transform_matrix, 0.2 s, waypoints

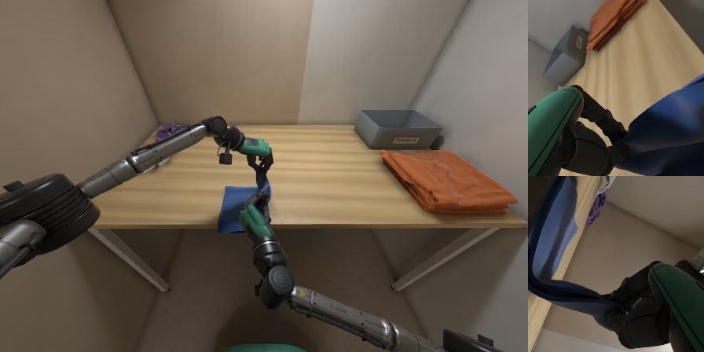R 465 -2 114, 90 -39 -17, 42 89 17, 0, tips 19 47 121, 22 61 126, 5 54 125, -13 50 122, -28 52 109. L 608 5 123, 18 -12 -98, -19 97 -15, 1, tips 15 -36 124, 22 -53 126, 9 -52 126, -13 -47 122, -27 -49 109. Base. Head 0 34. Camera 141 0 507, 75 0 -66, 0 -100 0
right matrix: -0.089 0.422 0.902 0.465 0.226 0.891 -0.395 -0.002 -0.970 0.168 -0.174 0.114; gripper: 0.000; thumb: 0.019 0.047 0.121; index: 0.022 0.061 0.126; middle: 0.005 0.054 0.125; ring: -0.013 0.050 0.122; little: -0.028 0.052 0.109
left matrix: -0.966 -0.186 0.179 0.608 -0.209 0.970 -0.120 0.005 -0.151 -0.153 -0.977 0.123; gripper: 0.001; thumb: 0.015 -0.036 0.124; index: 0.022 -0.053 0.126; middle: 0.009 -0.052 0.126; ring: -0.013 -0.047 0.122; little: -0.027 -0.049 0.109
base: 0.000 0.000 0.000
head: 0.001 0.602

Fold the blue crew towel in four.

right matrix: -0.091 0.413 0.906 0.465 0.169 0.903 -0.395 0.005 -0.981 0.118 -0.152 0.114; thumb: 0.021 0.078 0.101; index: 0.020 0.034 0.114; middle: 0.005 0.043 0.119
left matrix: -0.966 -0.185 0.180 0.608 -0.209 0.970 -0.123 0.015 -0.151 -0.157 -0.976 0.122; gripper: 0.000; thumb: 0.022 -0.079 0.100; index: 0.019 -0.025 0.113; middle: 0.005 -0.038 0.119; ring: -0.013 -0.048 0.122; little: -0.028 -0.050 0.109
head: 0.001 0.600
